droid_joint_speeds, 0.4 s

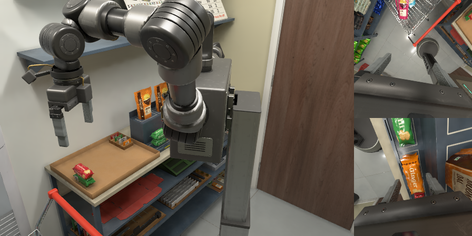R joints 93 94 -119 102 -64 -6 -146, 288 -627 1013, 2 0 -100, 89 -46 2, 66. L joints 11 142 14 118 -81 57 125, 297 447 1474, 0 0 -100, 0 -100 0, 110. Torso joints 929. Base. Camera -71 1017 1822, 19 -87 -45, -98 -21 0

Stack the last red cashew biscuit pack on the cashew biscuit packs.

[-0.10, 0.22, -0.12, 0.84, 0.86, -0.61, -0.16, 0.40, -0.02, 0.00, 0.01, -0.01, 0.01, 0.00, 0.01, 0.00, 0.000, 0.000, 0.000, 0.000]
